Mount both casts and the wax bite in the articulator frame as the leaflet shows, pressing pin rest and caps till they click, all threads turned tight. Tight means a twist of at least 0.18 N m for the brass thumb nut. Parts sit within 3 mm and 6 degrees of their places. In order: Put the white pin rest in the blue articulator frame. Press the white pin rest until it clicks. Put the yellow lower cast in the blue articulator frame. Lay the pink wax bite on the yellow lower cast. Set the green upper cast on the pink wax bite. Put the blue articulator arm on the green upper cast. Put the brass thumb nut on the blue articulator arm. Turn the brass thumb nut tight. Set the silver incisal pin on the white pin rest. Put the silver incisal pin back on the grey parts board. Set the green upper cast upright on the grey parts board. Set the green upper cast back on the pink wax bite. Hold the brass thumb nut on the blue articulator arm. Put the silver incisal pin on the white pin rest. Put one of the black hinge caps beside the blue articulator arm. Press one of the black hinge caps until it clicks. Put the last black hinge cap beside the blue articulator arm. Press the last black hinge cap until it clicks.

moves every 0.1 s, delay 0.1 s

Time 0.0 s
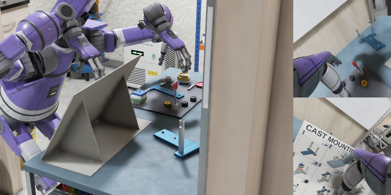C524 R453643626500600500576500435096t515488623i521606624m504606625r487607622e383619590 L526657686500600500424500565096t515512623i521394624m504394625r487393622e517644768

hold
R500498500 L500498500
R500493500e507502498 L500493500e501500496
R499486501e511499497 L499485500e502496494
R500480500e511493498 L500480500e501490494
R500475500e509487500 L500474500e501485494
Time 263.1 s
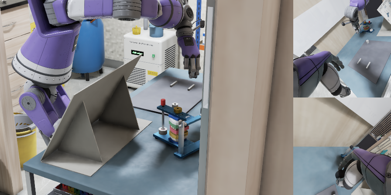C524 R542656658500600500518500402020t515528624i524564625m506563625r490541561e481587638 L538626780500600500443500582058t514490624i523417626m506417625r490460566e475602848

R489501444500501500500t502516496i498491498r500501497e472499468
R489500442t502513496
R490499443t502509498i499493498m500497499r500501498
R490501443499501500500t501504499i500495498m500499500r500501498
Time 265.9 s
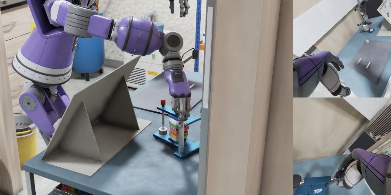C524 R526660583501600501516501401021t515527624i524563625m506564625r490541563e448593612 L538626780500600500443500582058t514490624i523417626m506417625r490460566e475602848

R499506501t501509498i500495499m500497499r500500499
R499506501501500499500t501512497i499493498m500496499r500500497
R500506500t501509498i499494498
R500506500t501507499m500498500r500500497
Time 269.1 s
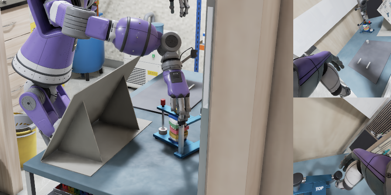C524 R526659587502600501516501401034t515522625i524571626m506571625r490540566e447593612 L538626780500600500443500582058t514490624i523417626m506417625r490460566e475602848

R498506511
R499509504e505498502
R499510501e502499501
R499512500i499500500
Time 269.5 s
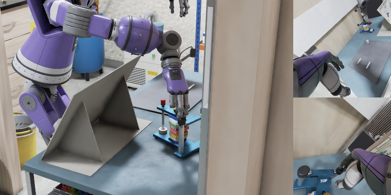C524 R525660590501600499515499401034t515522625i524571625m506571625r490540566e448592612 L538626780500600500443500582058t514490624i523417626m506417625r490460566e475602848

R499514500
R499515500m500501501
hold
hold
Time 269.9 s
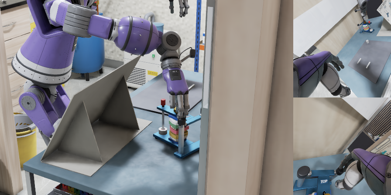C524 R526661589502600498515497401033t515522625i523570625m506570624r490540566e448593612 L538626780500600500443500582058t514490624i523417626m506417625r490460566e475602848

hold
R498505501t500498499i501504501m500505502
R498494501t500492499i501511501m501512502
R498481502i501511501m500513502
R496468504t500494500i500508500m500510500
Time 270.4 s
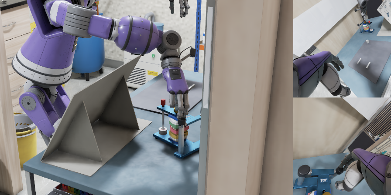C524 R525658590500600499515499401048t515516624i524579626m507580626r490540566e447592612 L538626780500600500443500582058t514490624i523417626m506417625r490460566e475603848

R491465512i500501500m500501499
R486469518i500498500m500497499
R482476523e484492495
R481481524m500498500e485494498
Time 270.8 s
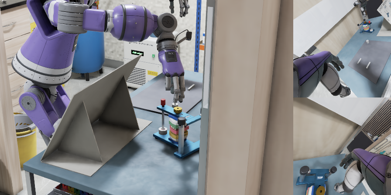C524 R520645597500600500516500401051t515514624i524580626m506580625r490540566e441589611 L538626780500600500443500582058t514490624i523417626m506417625r490460566e475602848

R483486522e488496498
R487491517e491499498
R492495509e496500499
Re499499500
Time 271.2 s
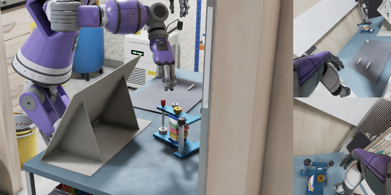C524 R515641604500600500515500401051t515514624i524580626m506580625r490540566e437588610 L538626780500600500443500582058t514490624i523417626m506417625r490460566e475602848

hold
hold
hold
hold
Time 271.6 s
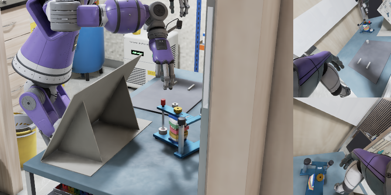C524 R515640604500600500515500401051t515514624i524580626m506580625r490540566e437588610 L538626780500600500443500582058t514490624i523417626m506417625r490460566e475602848

hold
hold
hold
hold
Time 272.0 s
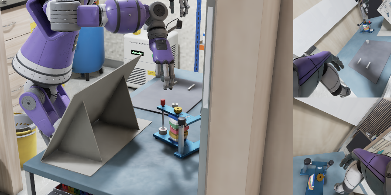C524 R515640604500600500515500401051t515514624i524580626m506580625r490540566e437587610 L538626780500600500443500582058t514490624i523417626m506417625r490460566e475602848

hold
hold
hold
hold
hold
